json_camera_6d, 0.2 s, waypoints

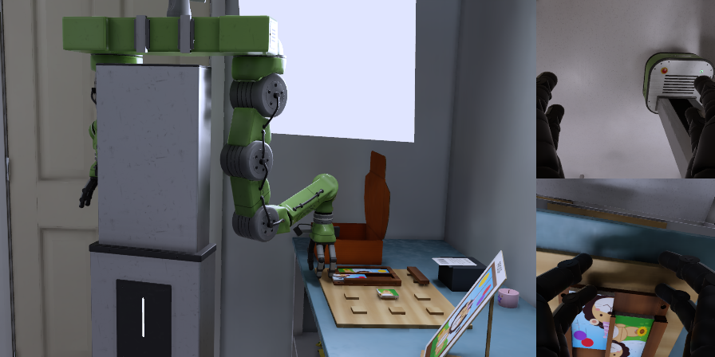R 162 280 1746, -3 99 15, -21 -15 97, 63, tips 18 -39 147, 18 40 147, -18 39 147, -18 -39 146. L -545 88 1896, -3 99 14, 97 6 -23, 126, tips 18 74 147, 18 -74 147, -18 -74 147, -18 74 147. Base. Camera 560, 3 -99 -14
{"right": {"position": [0.162, 0.280, 1.746], "rotation": [-0.977, 0.002, -0.214, -0.212, -0.149, 0.966], "gripper": 0.063, "thumb": [0.018, -0.039, 0.147], "index": [0.018, 0.040, 0.147], "middle": [-0.018, 0.039, 0.147], "ring": [-0.018, -0.039, 0.146]}, "left": {"position": [-0.545, 0.088, 1.896], "rotation": [0.232, -0.132, 0.964, 0.972, 0.060, -0.226], "gripper": 0.126, "thumb": [0.018, 0.074, 0.147], "index": [0.018, -0.074, 0.147], "middle": [-0.018, -0.074, 0.147], "ring": [-0.018, 0.074, 0.147]}, "base": [0.000, 0.000, 0.000]}

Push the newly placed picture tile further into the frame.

{"right": {"position": [0.182, 0.281, 1.747], "rotation": [-0.977, 0.004, -0.212, -0.211, -0.149, 0.966], "gripper": 0.063, "thumb": [0.018, -0.039, 0.147], "index": [0.018, 0.039, 0.147], "middle": [-0.018, 0.039, 0.147], "ring": [-0.018, -0.040, 0.147]}, "left": {"position": [-0.545, 0.088, 1.896], "rotation": [0.232, -0.133, 0.964, 0.972, 0.061, -0.226], "gripper": 0.126, "thumb": [0.018, 0.074, 0.147], "index": [0.018, -0.074, 0.147], "middle": [-0.018, -0.074, 0.147], "ring": [-0.018, 0.074, 0.147]}, "base": [0.000, 0.000, 0.000]}
